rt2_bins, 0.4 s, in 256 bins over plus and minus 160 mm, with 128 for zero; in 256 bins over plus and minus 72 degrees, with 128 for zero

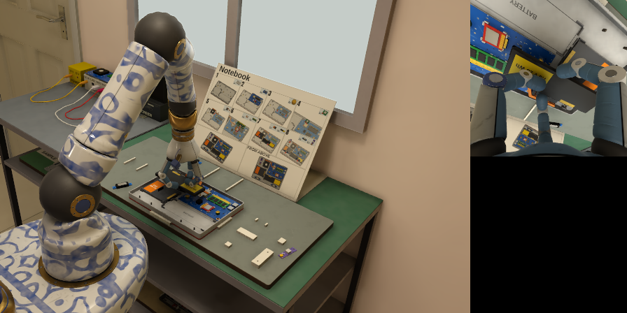R 467 87 61, 0 -3 -100, -1 100 -3, 31, tips 0 -13 126, 28 4 132, -28 4 132. Base. Camera -360 -677 812, 70 50 -50, 61 -79 7

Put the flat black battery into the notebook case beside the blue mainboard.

0 90 71 123 128 128 128 227 128 128 129 128 128 128 128 128 128 128 128 128
